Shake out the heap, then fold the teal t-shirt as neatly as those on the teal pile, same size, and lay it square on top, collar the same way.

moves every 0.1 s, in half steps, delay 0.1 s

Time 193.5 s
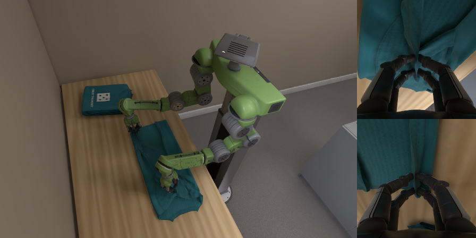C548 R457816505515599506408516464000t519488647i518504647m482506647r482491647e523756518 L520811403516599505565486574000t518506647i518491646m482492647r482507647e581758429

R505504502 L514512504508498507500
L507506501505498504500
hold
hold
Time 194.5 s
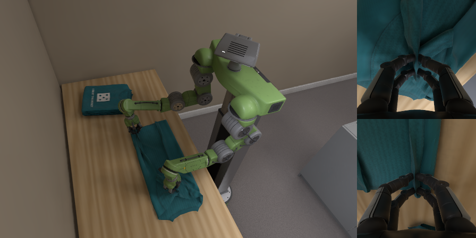C548 R458817506516599506408517464000t519488647i518504647m482506647r482491647e524757518 L522814404510599512564484575000t518506647i518491646m482492647r482507647e585760430

hold
R503498501498500501500 L505500502498500501500
R504498502498500504500 L506500503498500504500
R504498502497500506500 L510500506494500506500
R505498502496500509500 L513498507492500507500
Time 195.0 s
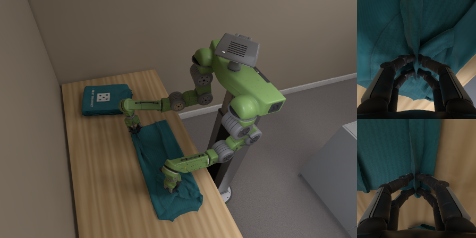C548 R458817506514599505408515464000t519488647i518504647m482506647r482491647e524757519 L523815404509599511565486575000t518506647i518491646m482492647r482507647e586760431

R506500503495500512500 L517500506492500507500
R506498503495500512500 L517500506492500507500
R505498502495500512500 L516500507491500508500
R505498502497500511500 L515500506491500508500
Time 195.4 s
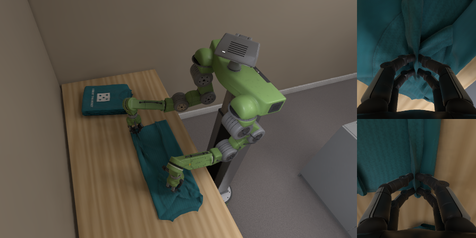C548 R459817506507600502407507464000t519488647i518504647m482506647r482491647e530759520 L526814405504600505565494575000t518506647i518491646m482492647r482507647e592762434

R504500502496500509500 L511500503494500506500
R503500501497500506500 L508498502496500505500
R503500501
hold
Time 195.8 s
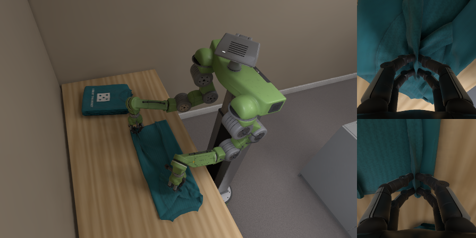C548 R459817506501600500407501464000t519488647i518504647m482506647r482491647e534761521 L527814406499600500566500576000t518506647i518491646m482492647r482507647e597764436

L503500501
hold
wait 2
R509498504i500464475m500464475r500535477 L507498505502500496500t500474484m500536476r500462474
R516498507t500518491i500475484m500475484r500525485 L513498511506500494500t500483489i500525485m500526484r500473483
